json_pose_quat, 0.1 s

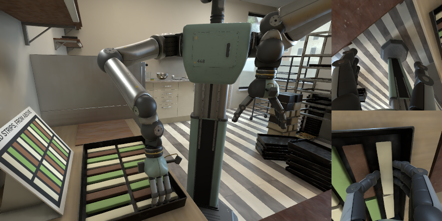R 548 -136 27, 17 14 -98, 77 60 22, 27, tips 0 -24 145, 23 21 147, 0 21 146, -23 22 146. L 361 175 275, 0 0 -100, 0 -100 0, 126, tips 0 76 145, 23 -74 147, 0 -74 147, -23 -74 147. Base. Camera 1014 14 472, -93 -25 -27, -27 96 2
{"right": {"position": [0.548, -0.136, 0.027], "rotation": [0.047, 0.433, 0.895, 0.100], "gripper": 0.027, "thumb": [0.000, -0.024, 0.145], "index": [0.023, 0.021, 0.147], "middle": [0.000, 0.021, 0.146], "ring": [-0.023, 0.022, 0.146]}, "left": {"position": [0.361, 0.175, 0.275], "rotation": [0.001, -1.000, 0.000, 0.001], "gripper": 0.126, "thumb": [0.000, 0.076, 0.145], "index": [0.023, -0.074, 0.147], "middle": [0.000, -0.074, 0.147], "ring": [-0.023, -0.074, 0.147]}, "base": [0.000, 0.000, 0.000]}

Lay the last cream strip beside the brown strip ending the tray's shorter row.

{"right": {"position": [0.549, -0.137, 0.029], "rotation": [0.047, 0.433, 0.894, 0.101], "gripper": 0.029, "index": [0.023, 0.022, 0.147], "middle": [0.000, 0.022, 0.146], "ring": [-0.023, 0.023, 0.146]}, "left": {"position": [0.361, 0.175, 0.276]}}
